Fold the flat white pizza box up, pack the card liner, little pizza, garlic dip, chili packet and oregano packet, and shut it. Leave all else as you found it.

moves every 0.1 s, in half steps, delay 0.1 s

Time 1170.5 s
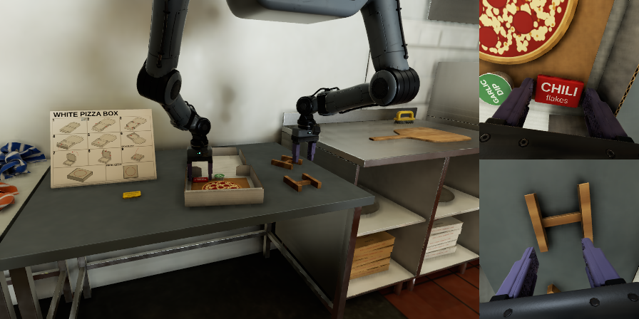C518 R564590529500600500408500461060e602511452 L462610524500600500401500486068e447512450

L495422496500498500516
L460446475500496500500
L423480453500494500500e475500454
L405494441498492499500e462494453
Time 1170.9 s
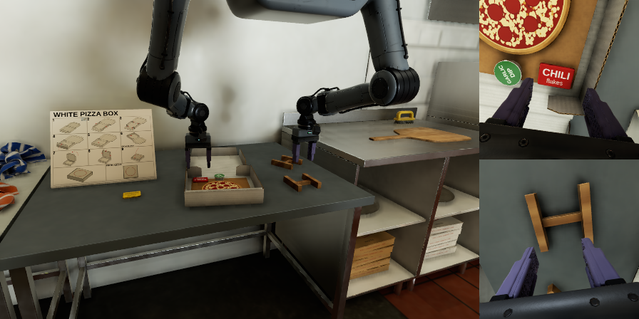C518 R564590529500600500408500461060e602511452 L461597523500600501401500485068e448514443

L405494441498492499500
L411496443500494500500
L409496442500494500500
L405494441500492500500
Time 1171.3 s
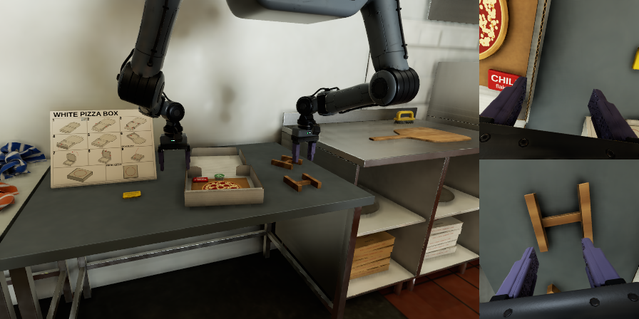C518 R564590529500600500408500461060e602511452 L441595511500600500402500479084e440512432

L407494443500492500500
L409496442500494500500
L412500445500494500500
L430530457
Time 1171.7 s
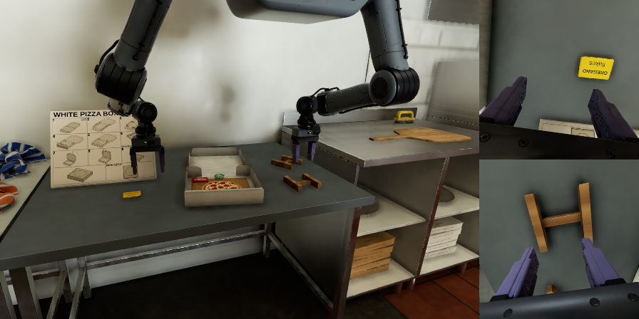C518 R564590529500600500408500461060e602511452 L417594496500600501404500474084e432508422

L454558473500498500500
L479544487
L495514496
hold
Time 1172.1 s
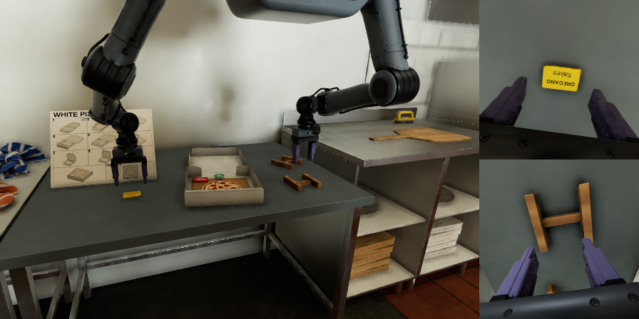C518 R564590528500600500408500461060e602511452 L406602489501600500404501472084e428506421

hold
hold
hold
L499532497500492500500
L495560494500486500472
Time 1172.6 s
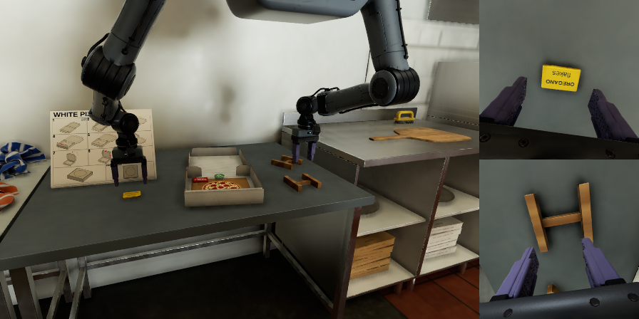C518 R564590528500600500408500461060e602511452 L406602490500600501404500472084e428506420

L499552496
L501528498
L498512499
hold
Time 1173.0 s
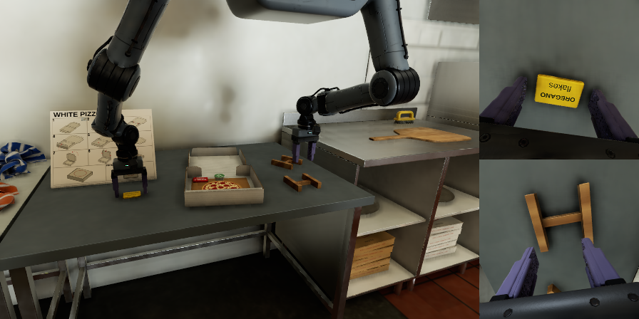C518 R564590529500600500408500461060e603511452 L406612489500600501406500466082e429507424

hold
L502496501
L500474500
L500446500
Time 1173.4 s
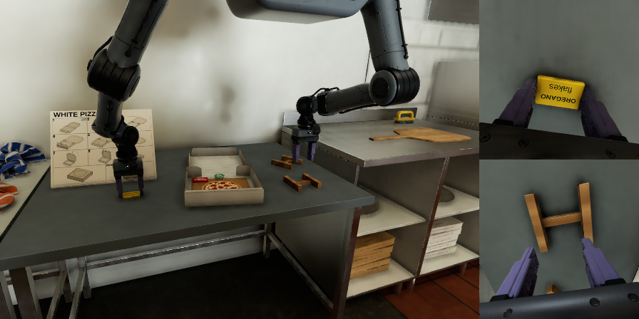C518 R564590529500600500408500461060e602511452 L406613489500600501406500466059e429507424

L500420500
L500412500
L500442500
hold
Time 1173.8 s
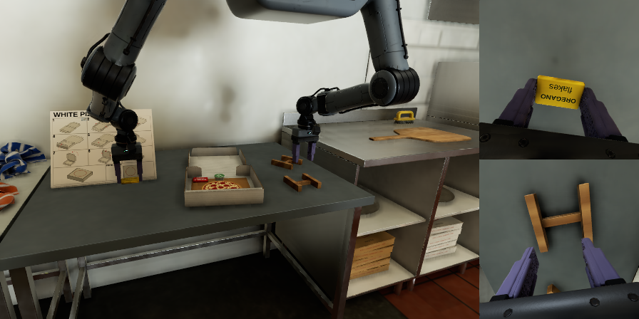C518 R564590528500600500408500461060e602511452 L406599489500600501406500466059e429506418

L502500501
hold
L508500502
L544500520500502500500
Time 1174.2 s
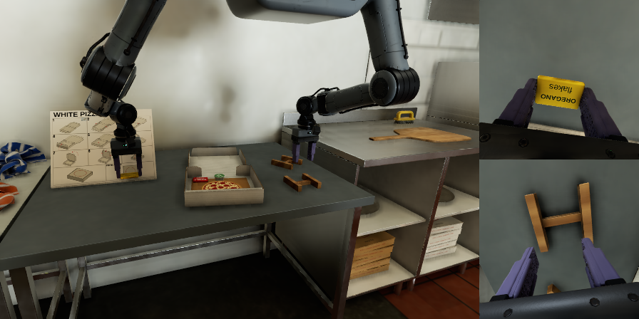C518 R564590529500600500408500461060e602511452 L406594489500600501406500466059e429506418

L585500537498504499500
L603500545500506500500
L601498546500508500500
L599498544500508500500
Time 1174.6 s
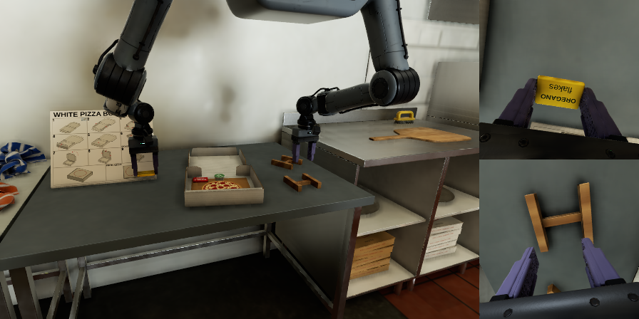C518 R564590529500600500408500461060e603511452 L418594494500600500405500468059e435509421

L601498544500506500500
L604500543500506500500
L601500544500506500500
L601498546500506500500
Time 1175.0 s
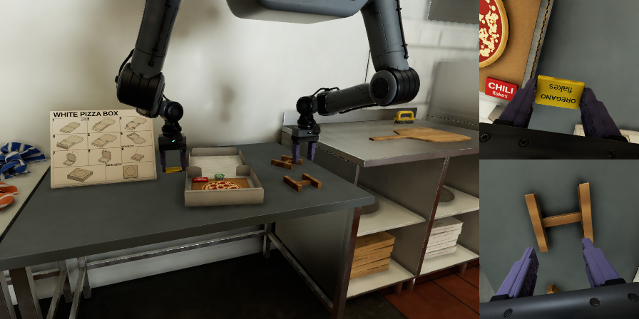C518 R564590528500600500408500461060e603511452 L444594505500600500404500474059e444513427

L601498544501506498500
L601498544501506498500
L601498544500508500500
L601500544500508500500
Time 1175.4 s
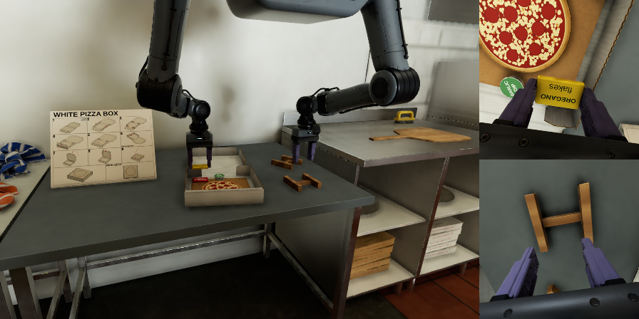C518 R564590528500600500408500461060e603511452 L466594515500600500402500478059e453516436

L601500544502506501500
L599498544502506501500e529494561
L596504543501506498500
L575538534
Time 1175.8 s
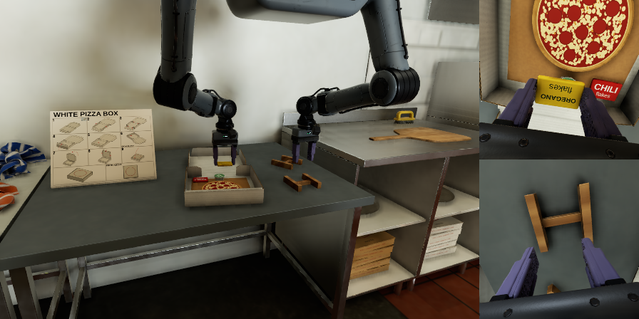C518 R564590528500600500408500461060e603511452 L489593525500600500401500483059e459515448

L548570519
L518570508
L504554501
L498538499
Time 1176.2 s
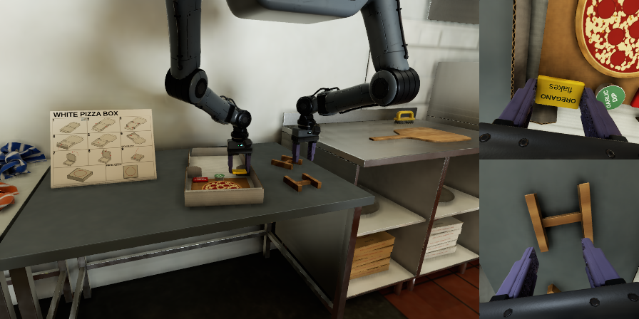C518 R564590529500600500408500461060e603511452 L501605530500600500401500485059e464512460

L500524500500500500510
L500512500499500502509
hold
hold
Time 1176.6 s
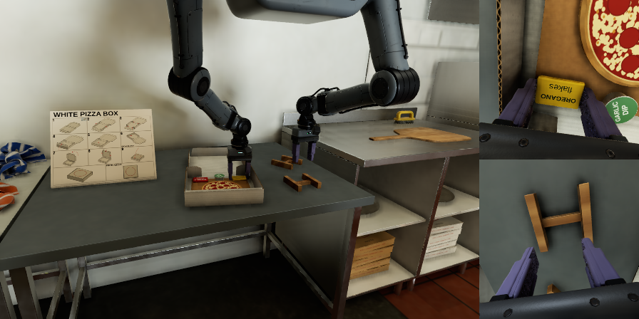C518 R564590529500600500408500461060e602511452 L501611530500600500401500485066e465511463

hold
hold
R494500506500500500467 L500498500
R465504533504500501500 L498484499
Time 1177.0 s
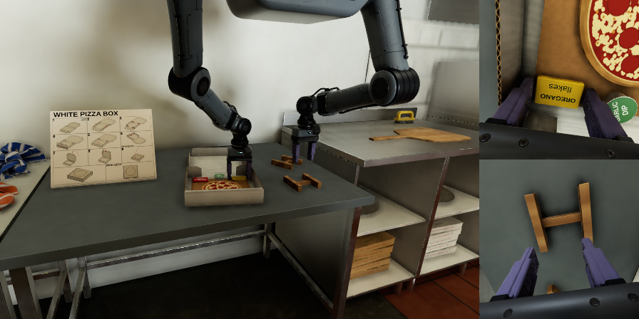C518 R564590528500600500408500461060e602511452 L501611530500600500401500485068e465511463

R433508561508500502500 L498466499
R418508573508500502500 L499440502
R417508572507500504500 L502422494501500498460
R419508571509500505500 L495442456500494500460
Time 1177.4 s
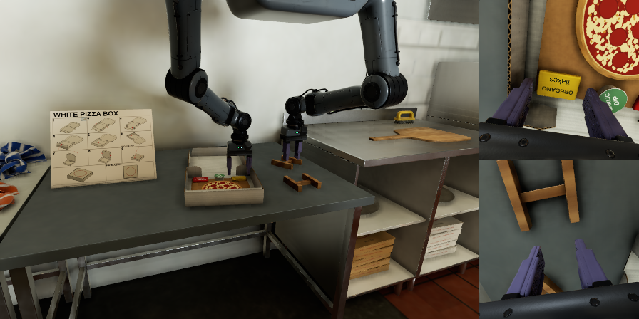C518 R552591540499600504408501461036e600515465 L501603530500600500401500485068e464513459

R419508571509500505500 L488472417499488502460e483520413
R418508569509500505500 L489490394498488499500e476514402
R417508572509500505500 L490496390498488499500
R418508573510500503500 L490498390500486500460
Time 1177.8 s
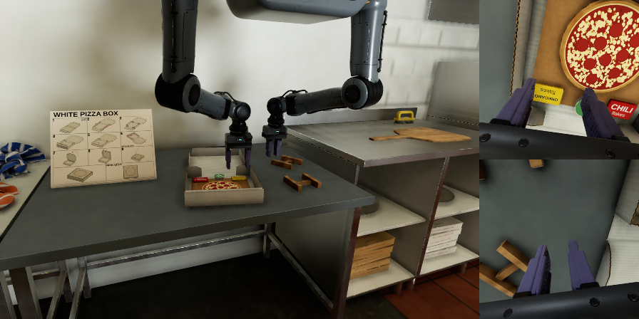C518 R534593556496599511408500461027e592517483 L499594515500600501402500478056e460517441

R419508571510500503500 L490498390500486500460
R417508570509500505500 L489498390498488499500
R425506567507500504500 L490498390498488499500
R456502541 L490498392500488500500
